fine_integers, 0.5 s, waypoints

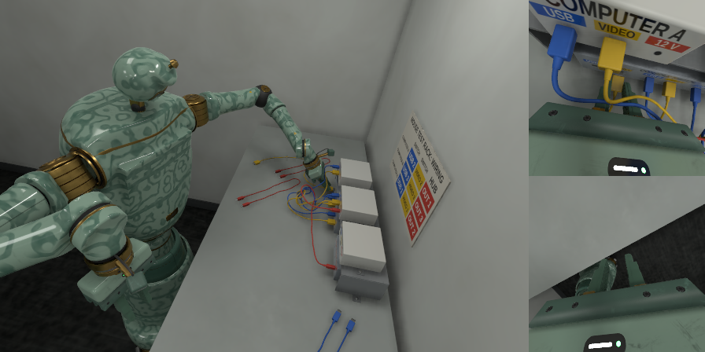R 423 -363 252, 17 0 -98, 0 -100 0, 30. L 587 468 39, 60 17 -78, 28 -96 0, 20. Base. Camera 736 -525 793, -33 73 -60, 89 46 7
42332,-36294,25189,31257,-58,2739,2971,58713,46771,3946,-28496,-4056,-10032,1973,0,0,0

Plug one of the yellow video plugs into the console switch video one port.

42317,-36294,25199,31258,-57,2741,2971,59524,47052,3976,-28494,-4067,-10042,0,0,3,0
